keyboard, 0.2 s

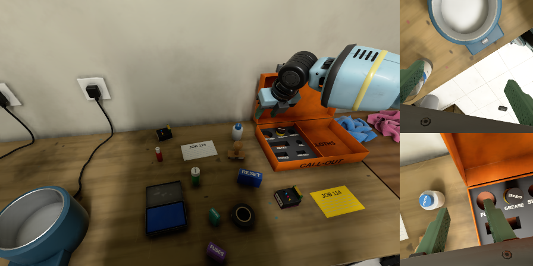R 230 380 504, -5 92 38, 99 0 13, 47. L -409 264 84, 0 100 0, 76 0 -65, 110. Base. Head -9 43. Camera 1315, 0 68 73, 100 0 0

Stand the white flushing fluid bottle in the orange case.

R> a37 r2
